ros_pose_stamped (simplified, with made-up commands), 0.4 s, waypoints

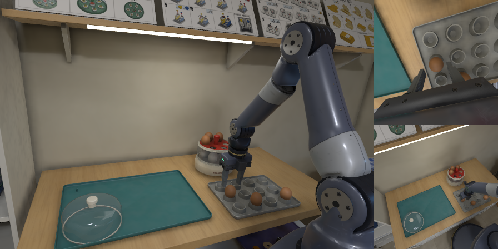R 454 -86 77, 7 -2 -100, -26 -97 0, 55. Base. Camera -58 563 540, 75 -60 -29, -61 -79 7
pose: {position: {x: 0.4539, y: -0.0861, z: 0.0773}, orientation: {x: 0.991, y: -0.130, z: 0.037, w: 0.007}}
gripper: {position: 0.0553}
base: {forward: 0.0000, left: 0.0000, turn_left: 0.000}

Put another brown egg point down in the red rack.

pose: {position: {x: 0.4549, y: -0.0863, z: 0.0443}, orientation: {x: 0.991, y: -0.129, z: 0.037, w: 0.007}}
base: {forward: 0.0000, left: 0.0001, turn_left: 0.000}
